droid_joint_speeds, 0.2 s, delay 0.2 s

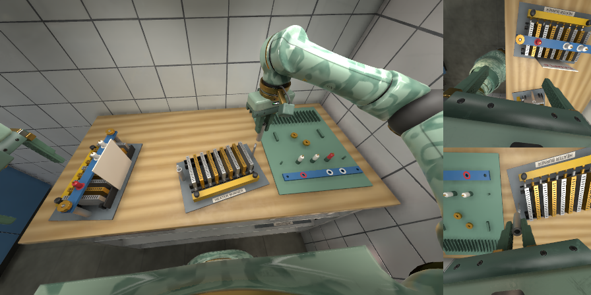R joints 89 38 -72 107 133 -131 -79, 469 -165 187, 0 -1 -100, -24 97 -1, 17. L joints 63 85 -31 140 157 -136 6, 301 344 248, 1 0 -100, 98 -18 1, 110. Torso joints 308. Base. Camera 152 -7 516, 61 -6 -79, -10 -100 0

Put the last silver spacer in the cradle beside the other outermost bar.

[-0.01, 0.00, 0.00, 0.00, -0.01, 0.01, -0.01, 1.00, 0.00, -0.01, 0.00, 0.00, 0.00, -0.01, 0.01, 0.00, 0.000, 0.000, 0.000, 0.00]
